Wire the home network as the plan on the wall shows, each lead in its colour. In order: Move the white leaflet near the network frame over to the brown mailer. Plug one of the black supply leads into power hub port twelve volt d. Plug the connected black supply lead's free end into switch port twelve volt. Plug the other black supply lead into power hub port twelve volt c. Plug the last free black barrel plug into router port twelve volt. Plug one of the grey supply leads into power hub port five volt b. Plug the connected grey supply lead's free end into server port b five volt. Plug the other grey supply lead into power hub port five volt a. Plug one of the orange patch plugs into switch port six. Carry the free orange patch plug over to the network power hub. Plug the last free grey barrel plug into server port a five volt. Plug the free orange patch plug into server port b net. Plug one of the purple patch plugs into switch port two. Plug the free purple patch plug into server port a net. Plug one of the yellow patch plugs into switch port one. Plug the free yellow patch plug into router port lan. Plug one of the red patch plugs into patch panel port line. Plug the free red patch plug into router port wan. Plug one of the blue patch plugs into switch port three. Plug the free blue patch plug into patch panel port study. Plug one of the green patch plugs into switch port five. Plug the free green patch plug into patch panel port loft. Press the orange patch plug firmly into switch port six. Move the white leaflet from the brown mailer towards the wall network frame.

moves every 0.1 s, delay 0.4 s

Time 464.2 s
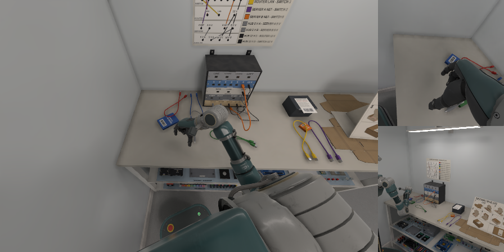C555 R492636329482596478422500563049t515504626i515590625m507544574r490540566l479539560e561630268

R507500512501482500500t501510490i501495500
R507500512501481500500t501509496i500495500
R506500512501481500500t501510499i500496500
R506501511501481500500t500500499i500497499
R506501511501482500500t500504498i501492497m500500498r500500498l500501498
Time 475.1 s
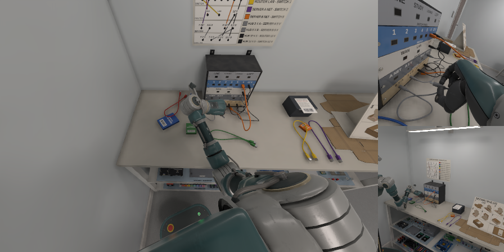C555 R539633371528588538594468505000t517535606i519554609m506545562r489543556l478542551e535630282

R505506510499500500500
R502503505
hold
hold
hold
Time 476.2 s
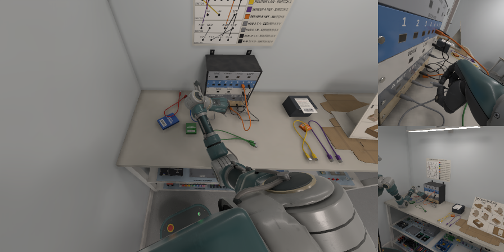C555 R545639379533589532594466499000t517535606i519554609m506545562r489543556l478542551e534626288

R500499512505499500500
R500498512505499500500e504496507
R500499510504499499500
R500499507503499499500
R499499504502499500500
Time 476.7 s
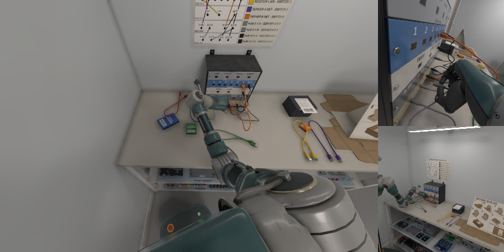C555 R545639385532586539594466499000t517535606i519554609m506545562r489543556l478542551e534625290

R499498504
R499499504501501500500
R499499504501502500500
R499499502
Rt502507497i502493496
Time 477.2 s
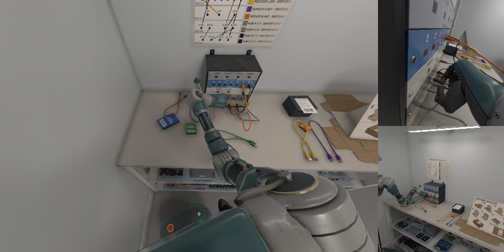C555 R545639391532584545594465498000t517535606i519554609m506545562r489543556l478542551e535624292

Ri502492495
Rt502509496i502490495
Rt502510495i501489493
hold
Rt502511494i499487491
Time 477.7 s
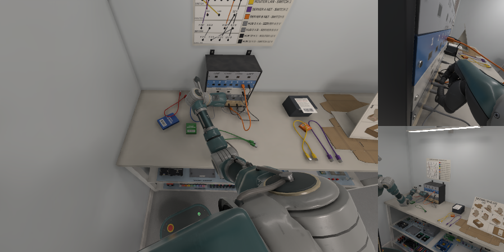C555 R545638392532583545594466496000t517535606i519554609m506545562r489543556l478542551e534623294

hold
Rt503511495
hold
R499499500500501502500t504515492i502484488m500500501r500499501l501500501
R498500502502504508500t505522485i504477481
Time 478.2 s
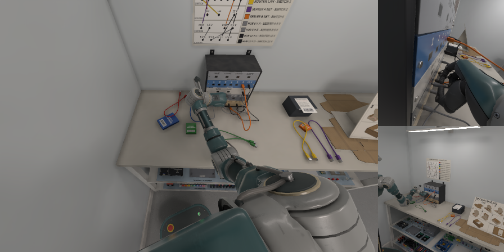C555 R545639393532583545594466496000t516536606i521555609m506545562r489543556l478542551e534623294

R498500503503507510500t506525483i505476479
R498499504503508501500
R498498505502507489500r500501499
R498498506502505483500l500500499
R499497506502504482500
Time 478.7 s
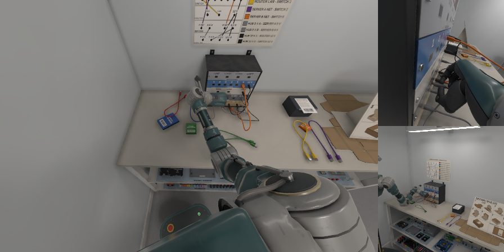C555 R545639393530584545595470494000t516536606i519555609m506545563r490543556l478542551e533623295

R499497507502502482500
R500497508501501482500
R500497508500500482500
R500496508500500486500
R500496507501500498500
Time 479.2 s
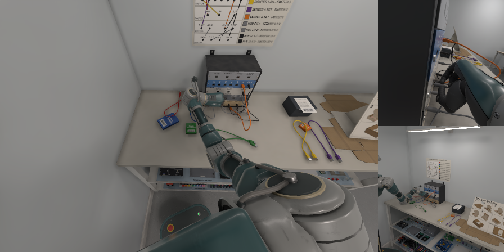C555 R545639394546577544588457482000t515537606i519555609m506545563r490543556l478542551e529619300

R500496507501499510500
R499495507501499517500
R499495507501500516500
R499495507501500510500
hold
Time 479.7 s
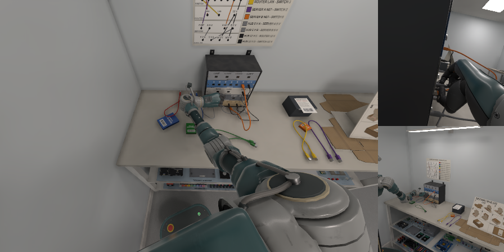C555 R546639396563565543576438481000t513537606i519554609m506545563r490543556l478542551e528616303

hold
R499496504499495505500
R500497501497490510500
R500497498497490510500
R500498496498492507500t506519488i505481486
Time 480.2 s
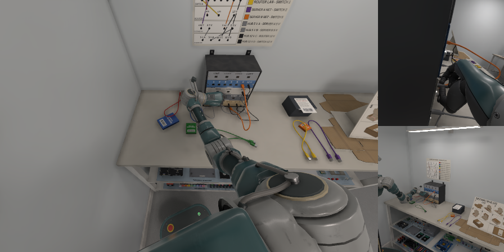C555 R546639396549576543587455481000t513537606i519554609m506545563r490543556l478542551e528617303

Rt501507496i501493496
R498498497t499500500i500501500
Rt499499500
Rt499498500i500501500
Rt499497499i500501499
